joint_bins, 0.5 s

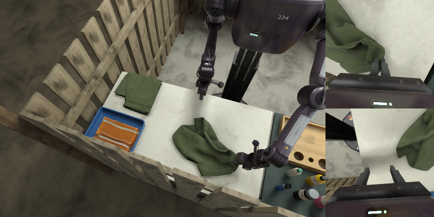R joints -39 4 -5 131 -2 -92 -81, 257 -201 172, 0 0 -100, 100 0 0, 60. L joints 55 8 -77 25 -58 -2 -83, 558 91 57, 0 -31 -95, 0 95 -31, 6. Torso joints 935. Base. Camera 885 -120 1211, -39 -24 -89, -35 93 -9

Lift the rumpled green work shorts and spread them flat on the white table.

129 128 128 146 130 109 127 139 128 150 141 173 114 109 145 15 103 128 128 128
